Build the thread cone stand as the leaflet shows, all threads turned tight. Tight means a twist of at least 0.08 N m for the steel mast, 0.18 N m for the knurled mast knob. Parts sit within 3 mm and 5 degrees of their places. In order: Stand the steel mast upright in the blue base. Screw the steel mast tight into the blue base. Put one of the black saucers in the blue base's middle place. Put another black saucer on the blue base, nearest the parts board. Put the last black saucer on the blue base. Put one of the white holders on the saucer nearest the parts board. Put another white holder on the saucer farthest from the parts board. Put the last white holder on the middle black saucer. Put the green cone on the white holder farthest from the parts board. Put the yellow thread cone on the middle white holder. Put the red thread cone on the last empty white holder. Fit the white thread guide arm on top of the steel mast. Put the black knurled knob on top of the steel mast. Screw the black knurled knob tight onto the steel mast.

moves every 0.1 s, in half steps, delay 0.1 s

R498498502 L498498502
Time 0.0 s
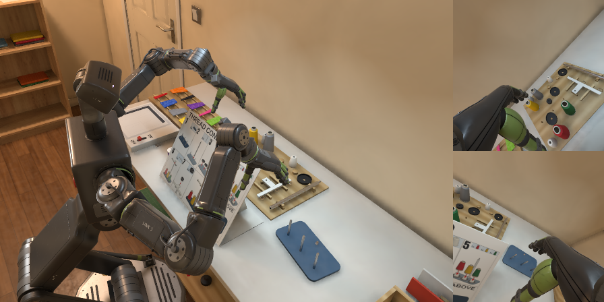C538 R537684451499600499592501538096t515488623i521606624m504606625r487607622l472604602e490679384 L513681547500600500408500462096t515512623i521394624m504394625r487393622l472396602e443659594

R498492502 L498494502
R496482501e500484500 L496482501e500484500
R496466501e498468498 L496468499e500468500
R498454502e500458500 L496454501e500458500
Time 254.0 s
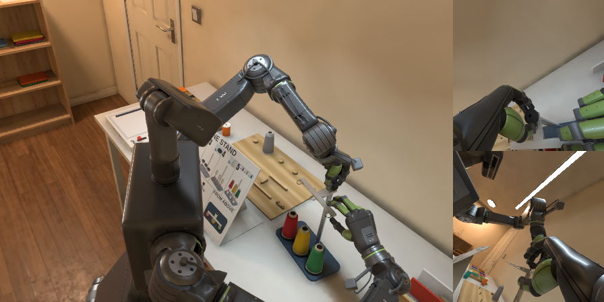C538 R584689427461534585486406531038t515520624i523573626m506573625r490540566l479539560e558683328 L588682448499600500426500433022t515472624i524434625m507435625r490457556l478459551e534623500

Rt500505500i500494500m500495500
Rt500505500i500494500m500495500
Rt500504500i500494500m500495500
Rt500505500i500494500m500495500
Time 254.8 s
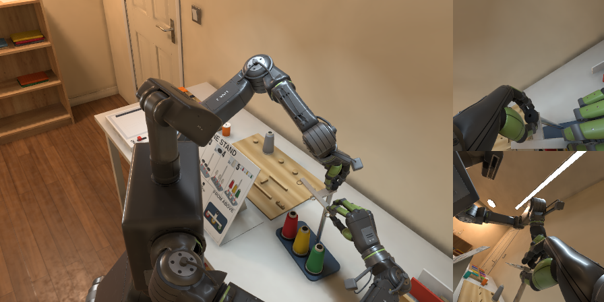C538 R584689427461534585486406531011t515532625i523557626m506560625r490540566l479539560e558683328 L588682448499600500426500433022t515472624i524434625m507435625r490457556l478459551e534623500

Rt500501500i500497499m500495500
Rm500495500
Rm500495500
Rt501507498i499497499m500499499
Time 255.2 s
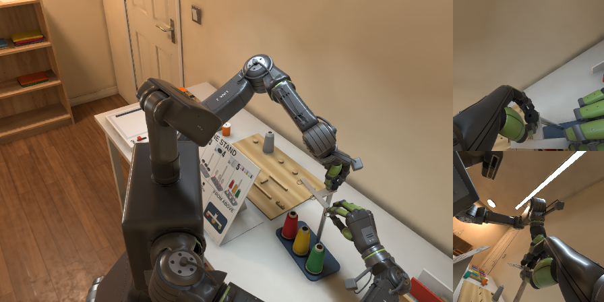C538 R584689427461534585486406531006t515533625i524554626m506555626r490540566l479539560e558683328 L588682448499600500426500433022t515472624i524434625m507435625r490457556l478459551e534623500

Rt501512497i499495499m500498498r500501498l500500498
Rt501516495i499493498m500496497r500500497
Rt501514496m500494497r500500497l501500497
Rt501513496r500500497
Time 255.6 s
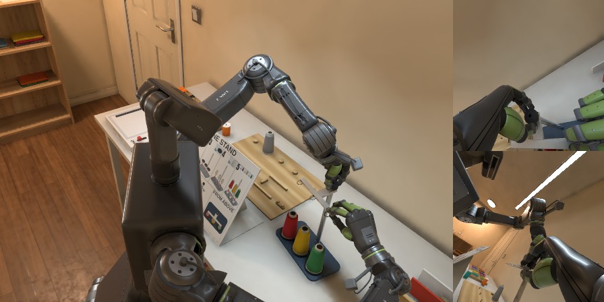C538 R584689427461534585486406531004t515535625i524553626m506555626r490540564l479539558e558683328 L588682448499600500426500433022t515472624i524434625m507435625r490457556l478459551e534623500

R497500500r500500497l501500497
Rr500500497
hold
Rr500500497l500500498
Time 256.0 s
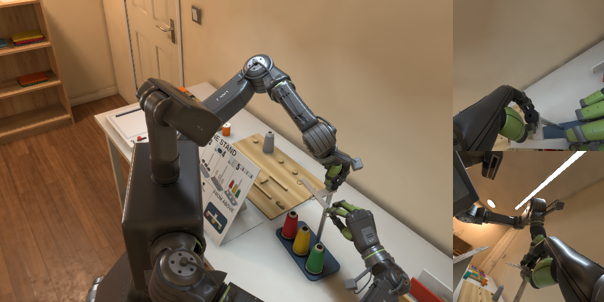C538 R584689427461534586486406531004t515535625i525553626m507555626r490540561l480539555e558684328 L588682448499600500426500433022t515472624i524434625m507435625r490457556l478459551e534623500

hold
hold
R497500500r500501498l500501498
hold
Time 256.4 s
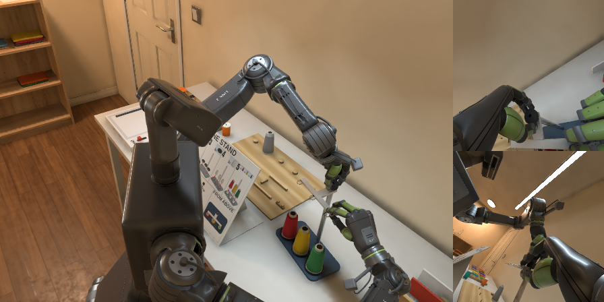C538 R584689427461534586486406531004t515535625i525553626m507555626r491540558l479539553e558684328 L588682448499600500426500433022t515472624i524434625m507435625r490457556l478459551e534623500

hold
Ri497493497r499502499l500501499
hold
R497498500t501511497l500501500
R500496500500496500500r500501500
R500494500i499494498
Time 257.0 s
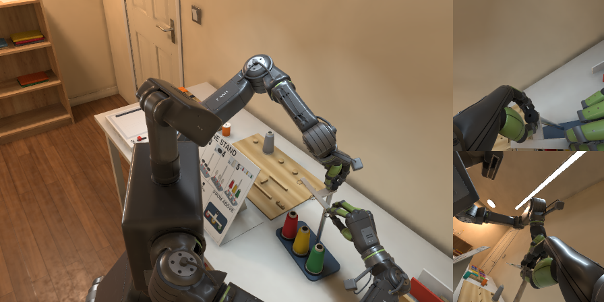C538 R584689427461534585486406531004t515535625i523553626m507555626r490542556l478541551e558684328 L588682448499600500426500433022t515472624i524434625m507435625r490457556l478459551e534623500

Rm499495497
hold
hold
L500500503500528497500t504483495m499507497
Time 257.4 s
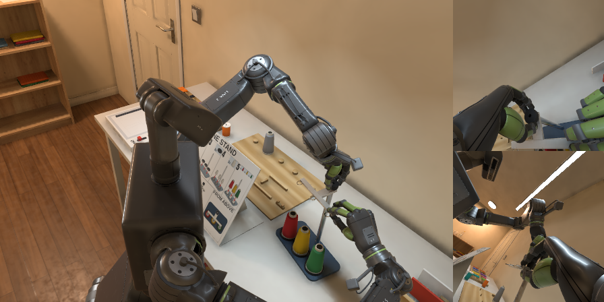C538 R584689427459534585486406531004t515535625i524553626m506555625r490543556l478542551e558683329 L588682448499600500426500433022t515472624i524434625m507435625r490457556l478459551e534623500

L502500504500558497500
R499498502498498499500 L502500504498582499500t504484496i498510497m500506498e469528570
Ri498492497m500497499 L500498503500598500500t502484496m500504499
L499498502500604500500
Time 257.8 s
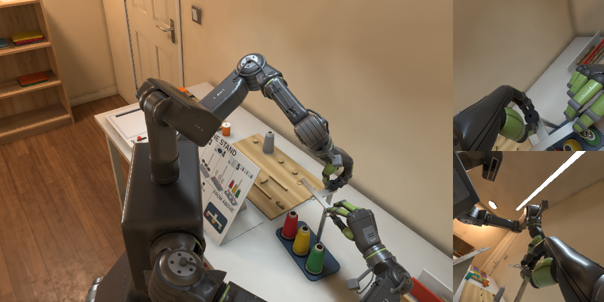C538 R584689427459534584486406531003t515535625i524554626m506553624r490543556l478542551e558683329 L588682449500600500403500474022t516473624i524435625m506436624r490457556l478459551e530626509

L500498500498600499500t501484496e469550563
L500498500498596499500
Rt501512496 L498496499498592499500
L498498499498592499500
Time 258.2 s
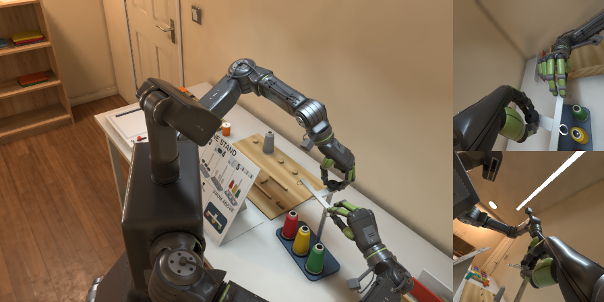C538 R584689427459534584486406531003t515535625i524553626m506553624r490543556l478542551e558683330 L588682449500600501408499538022t516473624i524435625m506436624r490457556l478459551e523636522

Ri498491496 L498498499498592499500e530580501
L498498499498596499500e545592486
L497500500500602500500
L496498499500602500500
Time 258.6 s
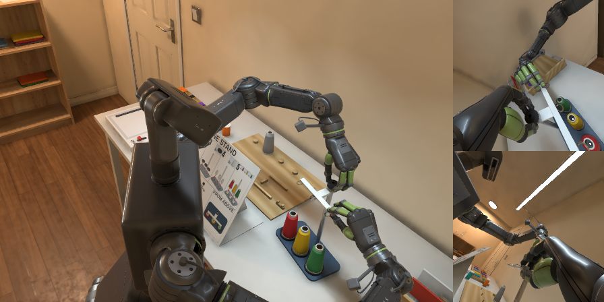C538 R584689427459534584486406531002t515536625i524553626m506553624r490543556l478542551e558683330 L588682448500600500454500589022t516473624i524435625m506436625r490457556l478459551e528652523

L496498499498590499500
L496498499498570499500t501486496
L496498499501540498500
hold
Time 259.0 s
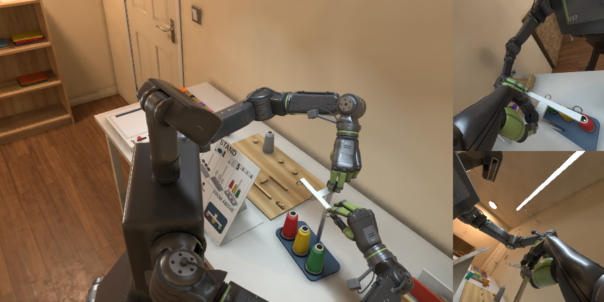C538 R585689427459534584486406531002t515536625i524553626m506552624r490543556l478542551e558683330 L588682448500600499517501599022t515472624i524434625m506436625r490457556l478459551e538657514

hold
Rm500499500
Lt501490497i499507498m500503499
L497500500500498500500t500497500i500502500m500501500
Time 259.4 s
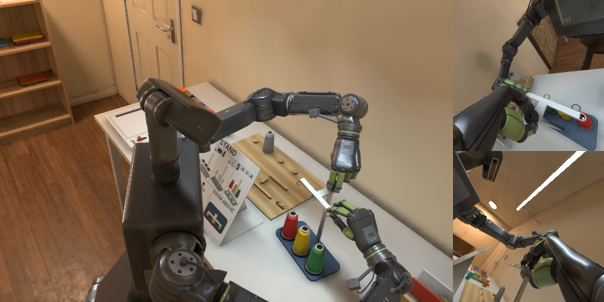C538 R584689427459534584486406531002t515536625i524553626m506553624r490543556l478542551e558683330 L588682448500600500523500597022t515472624i524434625m506436625r490457556l478459551e539657512

L496498502500496500500t500501500i500499500m500499500
L496498502500492500500t500503500i500497500m500497500
L497498500500486500500t501505500i500495500m500495500
L497498500500464500500t501506500i500494500m500493500r500501502l501502503
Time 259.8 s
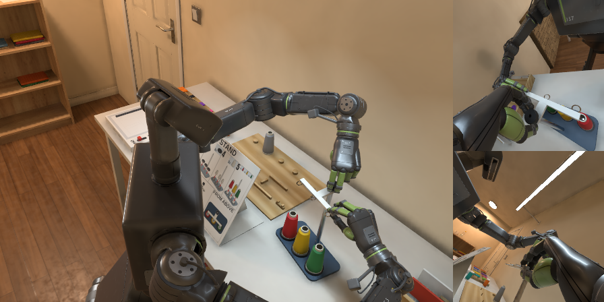C538 R584689427459534584486406531002t515536625i524553626m506553625r490543556l478542551e558683330 L588682448500600500520500598026t515474624i524432625m506434625r490457556l478459551e538657513

L498498499500440500500t500504500i500496500r500502506l501502505e465488539
L499498502501416498500r500501504l500501504
L499498502500402500500r500501506l500500502
L498496499500400500500m501500500r500501505l500500502
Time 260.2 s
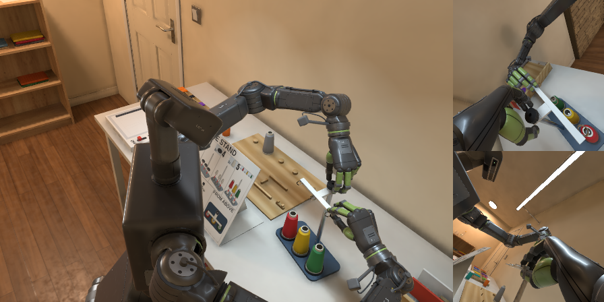C538 R584689427459534584486406531002t515536625i524553626m506553625r490543556l478542551e558683329 L588682449500600501469499595038t515480624i524427625m506427625r490458561l478460555e531655521

L500496497500404500500r500502503
L500498497498406499500r500500502l500500502
L498498499497406500500r500500501e499458489
L498498499499402502500t500499500l500500502
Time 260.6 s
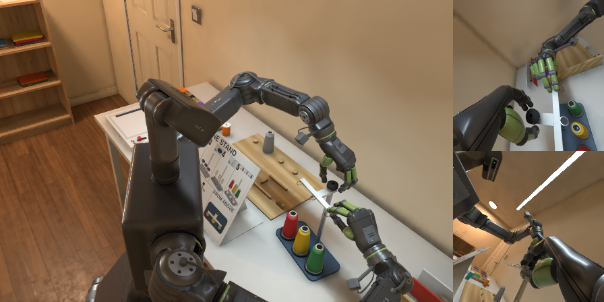C538 R584689427459534584486406531002t515536625i524553626m506553625r490543556l478542551e558683330 L588682449500600500414500551038t515480624i524427625m507427625r490460565l478461558e525648525

L498496499500398500500
L498498499500394500500l501500501
Rt500512496i497490496m501500500 L497498500500392500500e547458424
L497498500502390501500
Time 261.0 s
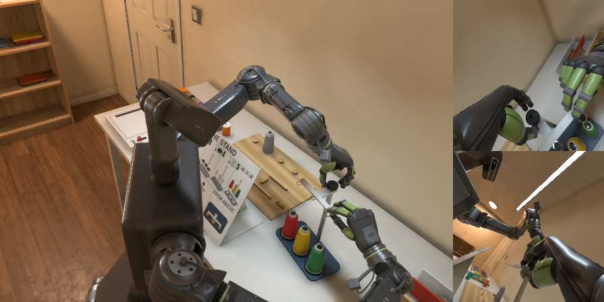C538 R584689427459534584486406531002t515536625i524553626m506553625r490543556l478542551e558683330 L588682449500600499403500478037t515479624i524427625m507427625r490460566l479461559e530639516

L496498499500392503500e539452405
L494500498500392503500e521430396
L494498498502392501500e507422387
L496496499502392501500e503440389
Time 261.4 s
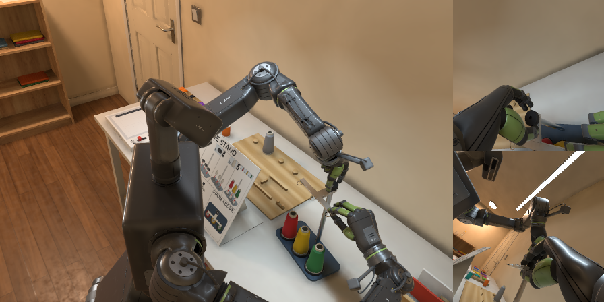C538 R585689427459534584486406531002t515536625i524554626m507553625r490543556l478542551e558683330 L588682449500600500440500420037t515479625i524427625m507427625r490460566l479461559e538627497

L497496500500392500500e515480409
L497498500500402500500t500495500i500505500m500504500
L494500501500418503500e521516450
L494500501499444502500t500495500i500506500m500505500e509504461
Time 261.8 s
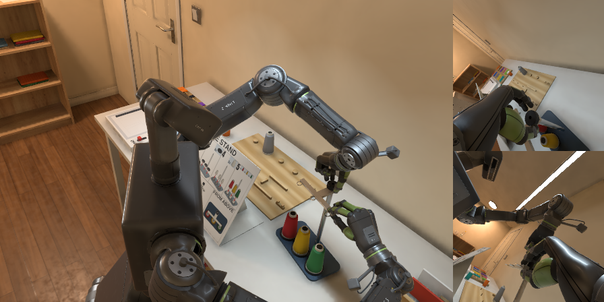C538 R585689427459534584486406531002t515536625i524554626m507553625r490543556l478542551e558683330 L588682449500600500522500403033t515477625i524429626m507429625r490460566l479461559e540621478

L496498499500476500500t500501500i500506500m500505500
Li500506500m500505500
Li500506500m500505500
Li499501500m500505500
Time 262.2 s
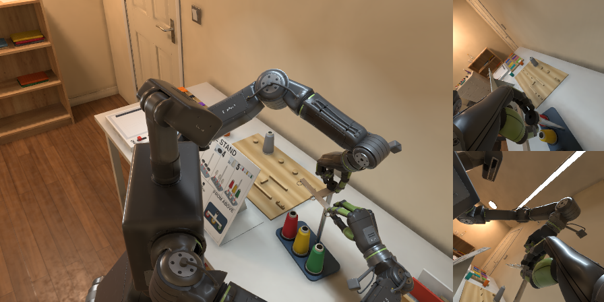C538 R584689427459534584486406531002t515536625i524554626m507553625r490543556l478542551e558683330 L587682449499600500539500408027t515477625i524435626m507434625r490460566l479461559e541621473

Lt500498500i499502500m499500500
Lt501492499i499504499m499501499
L497498500t501488498i499507498m500504498r500500497l500500497
L497498500t501488497i499507498m500505498
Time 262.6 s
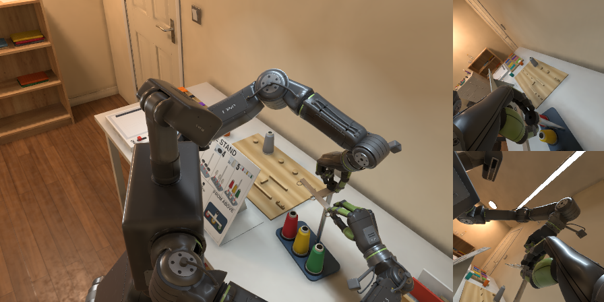C538 R584689427459534584486406531002t515536625i524554626m507553625r490543556l478542551e558683330 L587682449499600500539500408024t515476625i524437626m506436625r490460566l479461559e541621473

Lt501488497i499509497m500507498r500500497
L497498500498516499500t501488497r500500497l501499498
L497498500498544499500l501499498
L499498502500572497500t500487497r500500497l501499498
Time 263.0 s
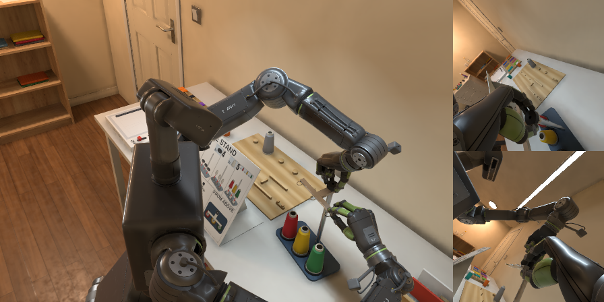C538 R584689427459534584486406531002t515536625i524554626m507553625r490543556l478542551e558683330 L587682449499600500535500406022t515475624i524438626m506437625r490460562l479460556e541621474

L500498500500596497500t500486497r500500497l500500498e473474545
Rt499511496i498490496m499500500 L500498500500610500500l500500498
L500498500500614500500t500484496i498509497m500507497r500499497l500500498
L500498500498614499500t500483495l500499498
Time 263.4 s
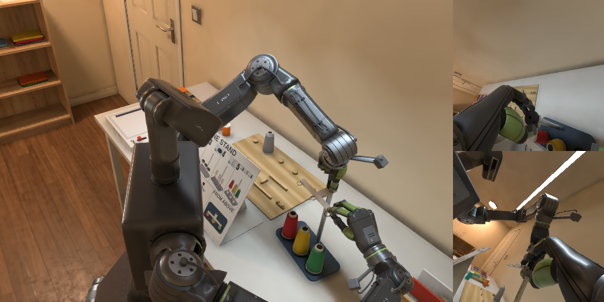C538 R584689427459534584486406531002t515536625i524554626m506553625r490543556l478542551e558683330 L588682449500600500469500405022t515475624i524438625m506437625r490460559l479459553e535616484

L497496500498612499500
L497496500498612499500r499499499
L498496499501614498500e461544598
L497496500501610498500
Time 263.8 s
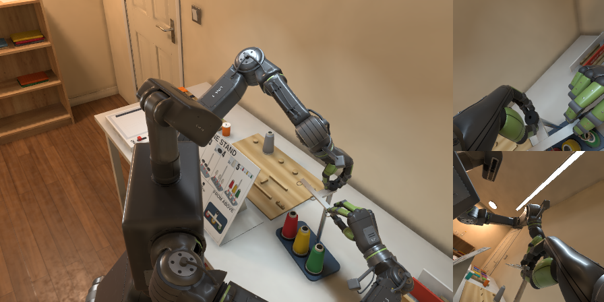C538 R585689427459534584486406531003t515536624i524553626m506553625r490543556l478542551e558683330 L588682449500600500404500471022t515475624i524438625m506437625r490459556l478458551e528620506

L497496500498600499500t500484496r500498499
L499496502497592500500e483554553
L499496502500588500500
L497496500500588500500e511572527
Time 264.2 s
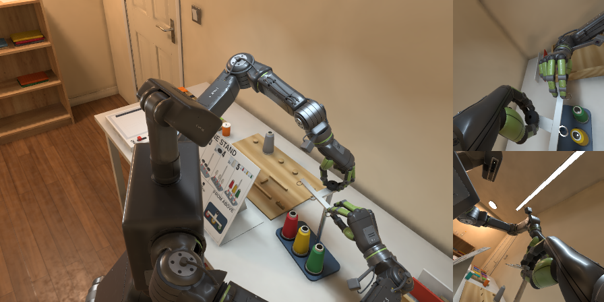C538 R584689427459534584486406531003t515536624i524553626m506553625r490543556l478542551e558683329 L588682448500600500410500544022t516474624i524438625m506437625r490457556l478458551e521631521

L497496500499590502500e531598515
L497496503499594502500e549610494
L497496503499596502500
L496496502499588502500
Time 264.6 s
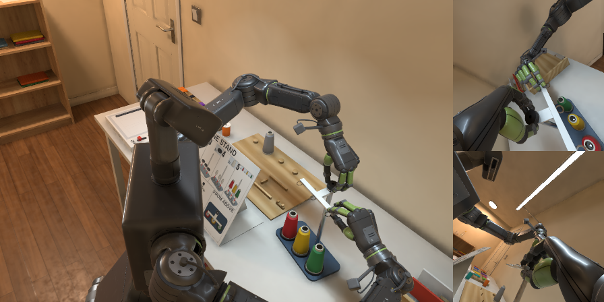C538 R584689427459534584486406531003t515536624i524553626m506553625r490543556l478542551e558683330 L588682448501600500458500591022t516474624i524437626m506437625r490457556l478458551e527650524

L496496502499570502500
L496496502499540502500
L496496502500514503500
Lt497485496i498512497m499509497
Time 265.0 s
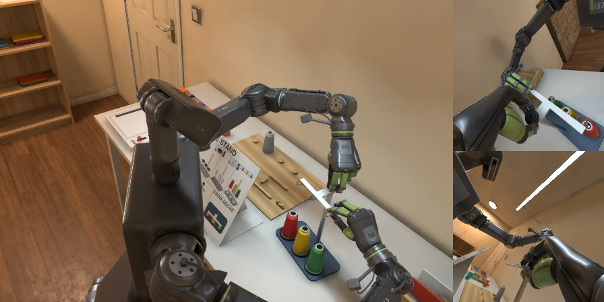C538 R584689427459534584486406531003t515536624i524553626m506553625r490543556l478542551e558683330 L588682448502600499499501600022t517474624i524437626m506436625r490457556l478458551e534656518

hold
Lt498490498i499508498m500506498
L497496503500498503500t500497499i499502499m501502499
L497498503500496503500t501501500i500498500m501499500
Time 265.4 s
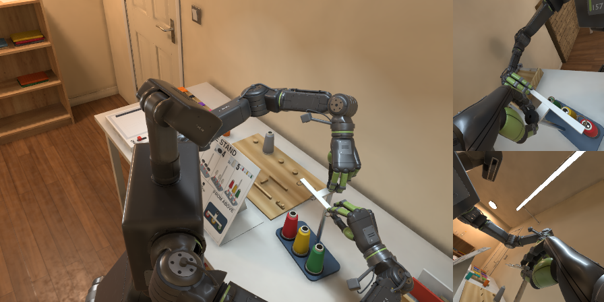C538 R584689427459534584486406531003t515536624i524553626m506553625r490543556l478542551e558683330 L588682448501600499499501600022t515474624i525437626m506436626r490457556l478458551e534656518

L497498503500492503500t501503500i500497500m500497500
L496498502500484503500t501505500i500494499m500495499
L497498500500462503500t500506500i499491499m500493499r500501502l501502503
L498498499502440501500t499503500i499491499m500494499r500502506l501502506
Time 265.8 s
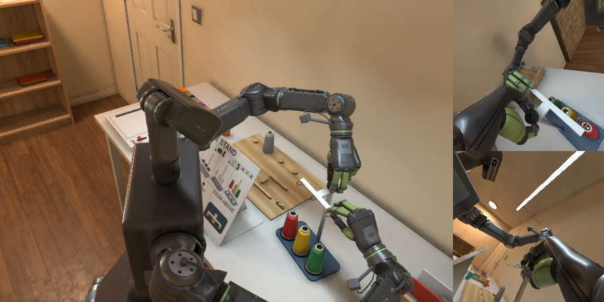C538 R584689427459534584486406531003t515536624i524553626m506553625r490543556l478542551e558683330 L588682448501600500489500599032t516478624i525431626m507431625r490457556l478459551e533655519

L497498500502420501500i499497500m500497500r500502504
L497498500500408500500i500501500r500501506l500500502
L498498499498404499500m500501500r500501505l500500502
L498498499499406502500e491460498
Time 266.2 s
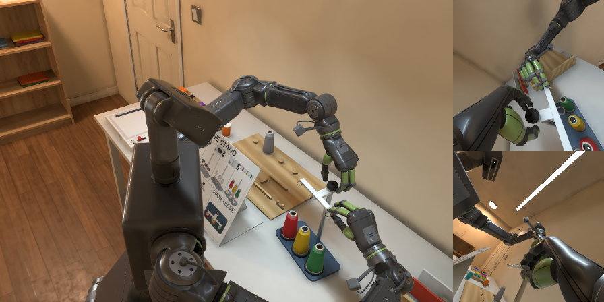C538 R584689427459534584486406531003t515536624i524553626m506553625r490543556l478542551e558683329 L588682449500600501434500575038t516480624i524426625m507426625r490459563l479460556e527652525

L498498499499404502500l500500502
L498496499500400500500r500500501l500500502
L498498499500398500500e533454447
L498498499500392500500
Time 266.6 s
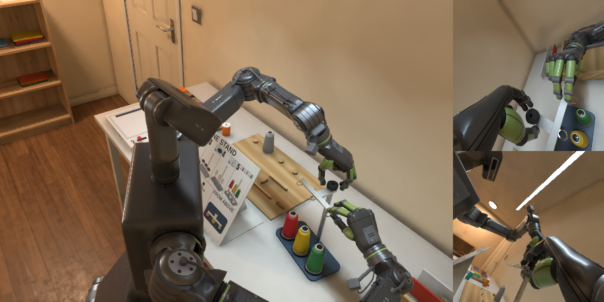C538 R584689427459534584486406531003t515536624i524553626m506553625r490543556l478542551e558683330 L588682449500600500401500512038t515480624i524427625m507427625r490460566l478461559e527643522

L498498499500388500500
L498498499502388501500e549462408
L496498499500388503500e534442399
L496498499500388503500e516424389
